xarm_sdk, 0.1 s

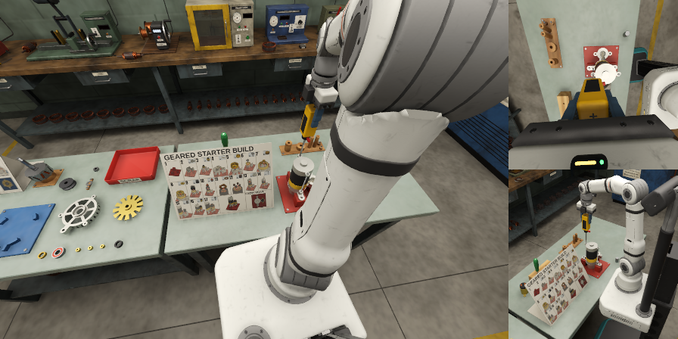R 431 -179 392, 0 0 -100, -100 5 0, 42. Base. Head -15 53. Camera -4 131 782, 58 -15 -80, -26 -97 0
arm.set_servo_cartesian([431.4, -179.1, 391.8, 179.8, 0.1, -93.1])
arm.set_gripper_position(323)
base.move(0.0, 0.0, 0.0)
head.move(-14.9, 53.0)

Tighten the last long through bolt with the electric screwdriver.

arm.set_servo_cartesian([418.5, -177.7, 410.6, 179.9, 0.0, -93.1])
arm.set_gripper_position(247)
